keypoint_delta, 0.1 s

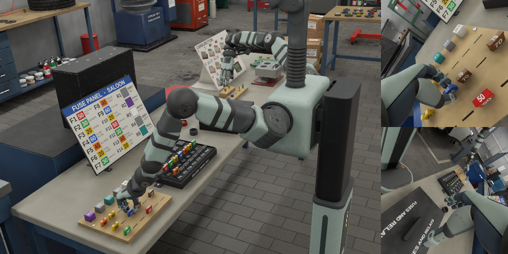R 145 724 1949, 0 100 0, -39 0 -92, 81, tips 13 -10 103, 18 89 104, 3 90 105, -11 90 102. L -270 899 1186, 0 100 0, 87 0 -50, 20, tips 12 -23 104, 20 -56 105, 6 -55 106, -9 -34 55. Base. Camera 920, -3 44 90, 100 6 0

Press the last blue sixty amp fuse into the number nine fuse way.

R500500500 L499501501497499501504499497t500497500i500504500m500504500r500500500
